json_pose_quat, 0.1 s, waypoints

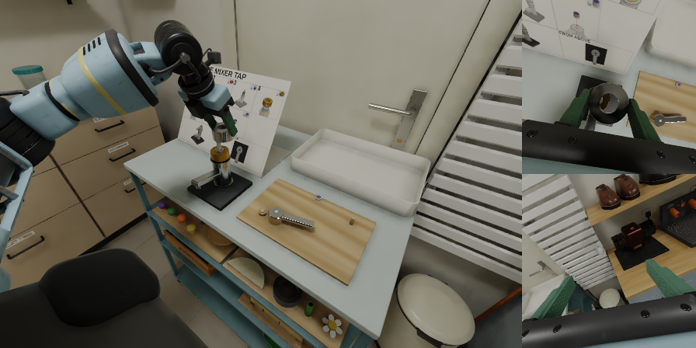R 379 -453 470, 93 -11 -35, -17 -98 -14, 110. L 559 450 200, 42 3 -91, 5 -100 0, 57. Base. Head 37 38. Camera 196 53 463, 63 48 -61, 61 -80 0
{"right": {"position": [0.379, -0.453, 0.470], "rotation": [0.008, -0.816, 0.108, -0.569], "gripper": 0.110}, "left": {"position": [0.559, 0.450, 0.200], "rotation": [0.007, -0.976, -0.025, -0.216], "gripper": 0.057}, "base": [0.000, 0.000, 0.000], "head": [0.650, 0.662]}

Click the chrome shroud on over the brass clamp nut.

{"right": {"rotation": [0.008, -0.817, 0.108, -0.567]}, "left": {"position": [0.554, 0.468, 0.168], "rotation": [0.010, -0.976, -0.040, -0.216], "gripper": 0.047}, "head": [0.641, 0.662]}
